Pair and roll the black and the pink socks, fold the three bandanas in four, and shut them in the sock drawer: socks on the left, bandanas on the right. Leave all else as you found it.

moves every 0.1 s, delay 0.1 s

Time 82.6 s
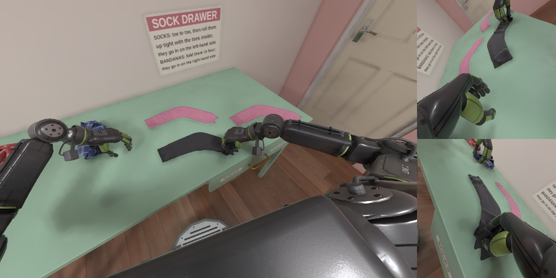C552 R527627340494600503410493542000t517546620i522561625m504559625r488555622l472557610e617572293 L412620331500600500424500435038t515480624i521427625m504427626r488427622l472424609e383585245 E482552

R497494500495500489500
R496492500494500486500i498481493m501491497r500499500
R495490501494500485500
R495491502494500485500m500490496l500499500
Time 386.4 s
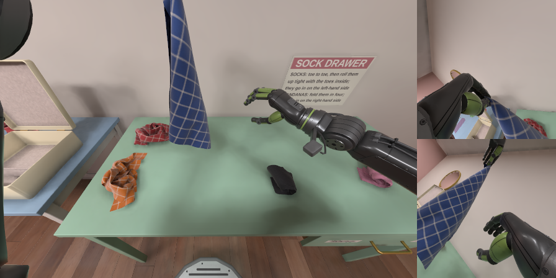C542 R538554349442557558459418541044t515518625i521576625m504576625r488577622l472579609e630562262 L482478356464581547549559436000t512450620i517443626m503445625r488451622l473449609e451490286 E500542

R499500499500497500500 L499499498504509501500
R501500501500497500500e502485499 L499499497505513500500
R503500502500498500500 L499499497506515500500
R501501501500497500500 L500500497506515501500e471503500
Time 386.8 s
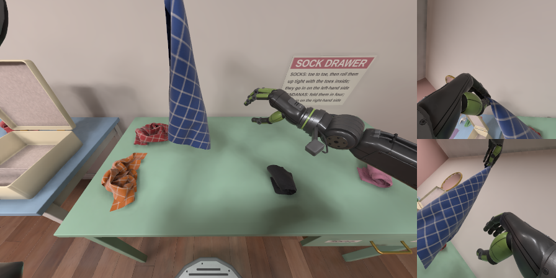C542 R538554349440557556458418539044t515518625i521576625m504576625r488577622l472579609e630557261 L483478356470578555540563433000t512450620i517443626m503445625r488451622l473449609e442490287 E500542

R501500501500496500500 L500500497506514501500
R501500500500495500500 L500499498506514501500
R502500500500496500500 L500500498506515501500
R502500500500496500500 L500500498506515501500
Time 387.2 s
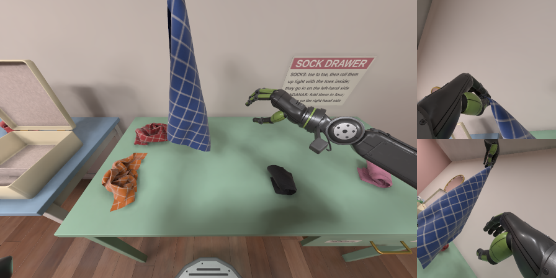C542 R540555350438557554457418538044t515518625i521576625m504576625r488577622l472579609e630563262 L484479356481572566526569432000t512450620i517443626m503445625r488451622l473449609e430493287 E500542

R501500501501497500500 L499499498506515501500
R501500501501497500500 L499499498506515501500
R501500501500496500500 L499500498506515501500m502509496
R502500500500496500500 L500500498506515501500
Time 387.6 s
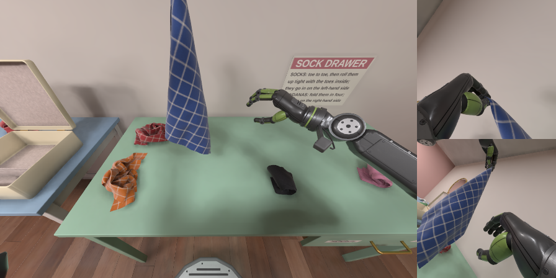C542 R541555350435557550455418535044t515518625i521576625m504576625r488577622l472579609e628568263 L485478356495566575509575435000t512450620i517444626m503445625r488451622l473449609e419498288 E500542

R502500501500497500500 L500500498506514500500e478514498
R502500501500497500500 L499500498506514501500
R501501500500496500500 L499499497506515501500
R501501501500496500500 L499499497506515500500
